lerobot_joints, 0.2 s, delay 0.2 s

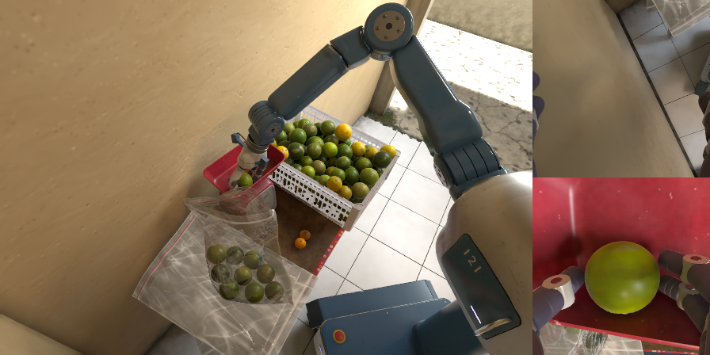R joints 151 52 104 -63 -38 158, 534 -437 202, 26 3 -97, -76 -62 -22, 60, tips 0 -39 146, 12 38 146, -12 38 147. L joints 172 7 89 9 -62 8, 570 212 533, 34 -24 -91, -93 -26 -28, 126, tips 0 75 145, 12 -74 147, -12 -74 147. Torso joints 623. Camera 604 135 960, -14 -60 -79, -98 18 4
{"right_j1.pos": 151.2, "right_j2.pos": 52.2, "right_j3.pos": 103.7, "right_j4.pos": -63.1, "right_j5.pos": -37.7, "right_j6.pos": 157.8, "right_grip.pos": 48, "right_thumb_x.pos": 0.0, "right_thumb_y.pos": -39.1, "right_thumb_z.pos": 145.6, "right_index_x.pos": 11.5, "right_index_y.pos": 38.1, "right_index_z.pos": 146.5, "right_middle_x.pos": -11.5, "right_middle_y.pos": 38.2, "right_middle_z.pos": 146.9, "left_j1.pos": 171.7, "left_j2.pos": 6.8, "left_j3.pos": 89.2, "left_j4.pos": 8.8, "left_j5.pos": -61.9, "left_j6.pos": 7.7, "left_grip.pos": 100, "left_thumb_x.pos": 0.0, "left_thumb_y.pos": 75.1, "left_thumb_z.pos": 145.4, "left_index_x.pos": 11.5, "left_index_y.pos": -74.1, "left_index_z.pos": 146.5, "left_middle_x.pos": -11.5, "left_middle_y.pos": -74.1, "left_middle_z.pos": 146.5, "t1.pos": 622.9}

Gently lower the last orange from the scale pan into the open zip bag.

{"right_j1.pos": 150.9, "right_j2.pos": 51.8, "right_j3.pos": 103.4, "right_j4.pos": -62.2, "right_j5.pos": -37.6, "right_j6.pos": 157.6, "right_grip.pos": 39, "right_thumb_x.pos": 0.0, "right_thumb_y.pos": -35.1, "right_thumb_z.pos": 145.7, "right_index_x.pos": 11.5, "right_index_y.pos": 34.4, "right_index_z.pos": 146.5, "right_middle_x.pos": -11.5, "right_middle_y.pos": 30.2, "right_middle_z.pos": 146.9, "left_j1.pos": 171.6, "left_j2.pos": 6.8, "left_j3.pos": 89.1, "left_j4.pos": 8.8, "left_j5.pos": -62.0, "left_j6.pos": 7.7, "left_grip.pos": 100, "left_thumb_x.pos": 0.0, "left_thumb_y.pos": 75.1, "left_thumb_z.pos": 145.4, "left_index_x.pos": 11.5, "left_index_y.pos": -74.1, "left_index_z.pos": 146.5, "left_middle_x.pos": -11.5, "left_middle_y.pos": -74.1, "left_middle_z.pos": 146.5, "t1.pos": 622.9}
